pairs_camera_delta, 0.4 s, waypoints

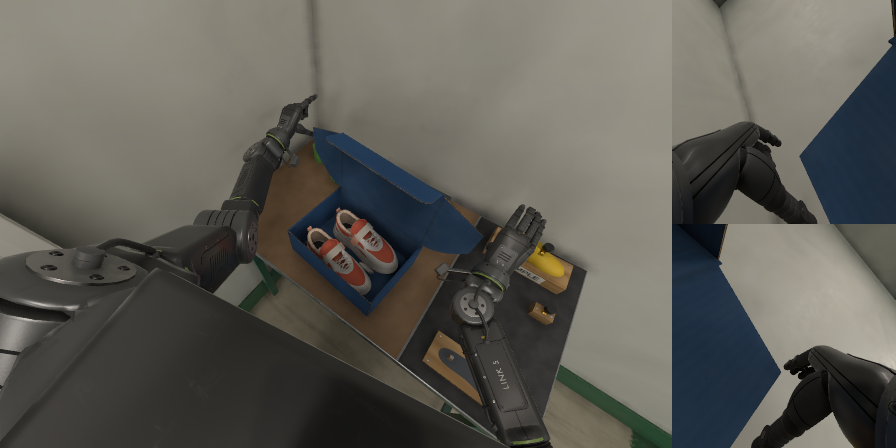R 361 8 584, 58 -38 72, 26 -76 -60, 81, tips 12 -10 103, 17 87 105, 3 90 105, -11 90 102, -24 88 86. L -63 -303 784, 63 -34 70, -9 86 50, 61, tips 13 11 103, 13 -89 104, 5 -37 62, -8 -34 55, -18 -33 50. Base. Head 25 57. Camera 781, 0 -54 -84

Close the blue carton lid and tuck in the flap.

R: position x=-2 y=-1 z=+1 rotation rx=-0.2 ry=-0.4 rz=-0.4 thumb thumb_x=+0 thumb_y=+1 thumb_z=+0 index index_x=+0 index_y=+2 index_z=+0 middle middle_x=+0 middle_y=-1 middle_z=+0 ring ring_x=+0 ring_y=+1 ring_z=+0 little little_x=+0 little_y=+0 little_z=+0 | L: position x=-2 y=-1 z=+2 rotation rx=+0.3 ry=+0.1 rz=-0.3 grip=-1 thumb thumb_x=+0 thumb_y=-1 thumb_z=+0 index index_x=+0 index_y=+0 index_z=+0 middle middle_x=+0 middle_y=+0 middle_z=+0 ring ring_x=+0 ring_y=+0 ring_z=-1 little little_x=+1 little_y=+0 little_z=-1 | base forward=+0 left=+1 turn_left=+0.0
